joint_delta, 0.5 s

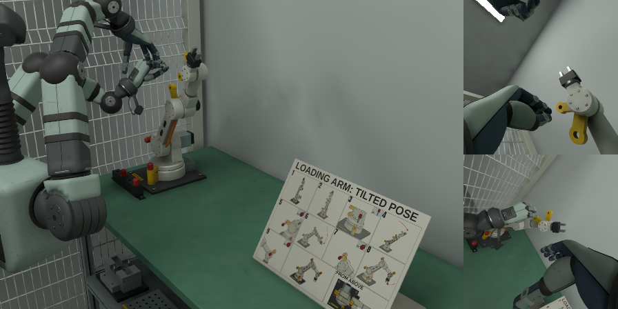R joints 169 -17 33 53 51 -72 -15, 468 13 1362, 0 0 -100, 100 0 0, 81, tips 13 -10 103, 18 89 104, 3 90 105, -11 90 102. L joints 143 -8 -16 92 -60 73 -42, 659 112 1315, 97 -25 -1, 4 21 -98, 0, tips 13 -34 104, 20 -41 105, 5 -41 105, -9 -34 51. Torso joints 720. Base. Camera -455 -1053 1657, 72 58 -37, 62 -78 -1

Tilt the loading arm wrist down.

R502501501502501501500500 L458539590372650410542501t500496499i499502499m500501499r500500500 B500500500
